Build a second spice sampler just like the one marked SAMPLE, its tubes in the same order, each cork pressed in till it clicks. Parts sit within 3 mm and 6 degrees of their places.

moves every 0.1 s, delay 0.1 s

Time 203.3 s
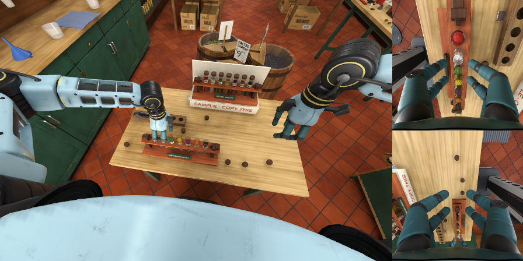C560 R566595306500600500482500402030t519477631i519523631m481523631r481477631e620535252 L465634324499600496518504598036t519526631i519474631m481474631r481526631e398553300 E509559

L483482500501488500500t500495500i500505500m500505500r500495500
L469484501501483501500t500494499i500510498m500510498r500490498
L457491501501479501500t500487496i500520493m500520493r500480493
L450499501501477501500t500500501i500499501m500499501r500501501
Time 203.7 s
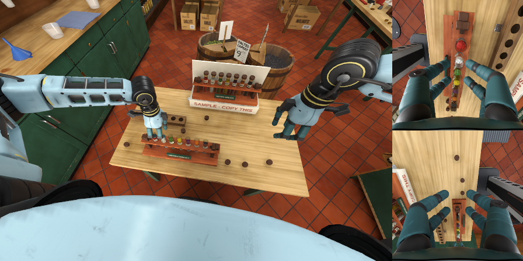C560 R566595306500600500482500402030t519477631i519523631m481523631r481477631e620535252 L459629324500600497505503600022t519520630i519482630m481482630r481519630e393552296 E509559

L448506501501477501500t500503501i500494502
L448511502501477501500
L449515502500477501500
L449517502500476501500
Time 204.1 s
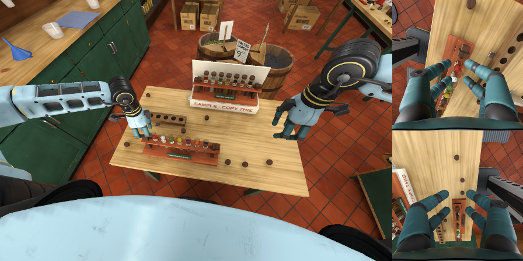C560 R566595306500600500482500402030t519477631i519523631m481523631r481477631e620535252 L443631325500600498479502598024t519520631i519480631m481481631r481519631e384552285 E509559

L449519501501476501500r500501500
L450520501501477501500
L451522501501477501500
L452524502501477501500
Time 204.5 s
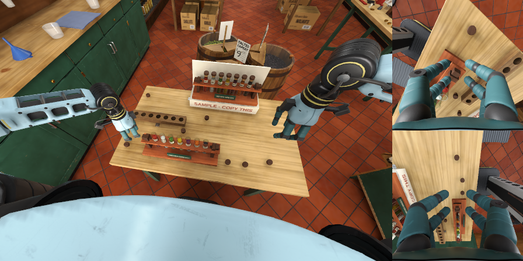C560 R566595306500600500482500402030t519477631i519523631m481523631r481477631e620535252 L427637326500600498455502589025t519521631i519479631m481479631r481521631e379554276 E509559

L455528501501477501500
L458532501501477500500
L465533501501478500500
L475533500501481500500
